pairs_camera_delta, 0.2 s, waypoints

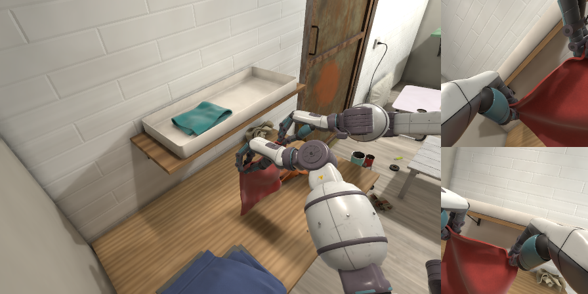R 234 -29 914, -53 60 60, -63 -75 20, 0, tips 21 50 154, 30 63 155, 7 63 154. L 84 65 814, -47 57 67, 63 75 -19, 0, tips 19 -48 154, 31 -61 154, 4 -62 154. Base. Camera 844, -11 -78 -61

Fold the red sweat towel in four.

R: position x=+0 y=+0 z=+0 rotation rx=+0.0 ry=+0.1 rz=+0.0 thumb thumb_x=+4 thumb_y=+36 thumb_z=-17 index index_x=-2 index_y=-24 index_z=-12 middle middle_x=+0 middle_y=-11 middle_z=-6 | L: position x=+0 y=+0 z=+0 thumb thumb_x=+7 thumb_y=-37 thumb_z=-17 index index_x=-3 index_y=+23 index_z=-11 middle middle_x=+2 middle_y=+11 middle_z=-6 | base forward=+0 left=+0 turn_left=+0.0
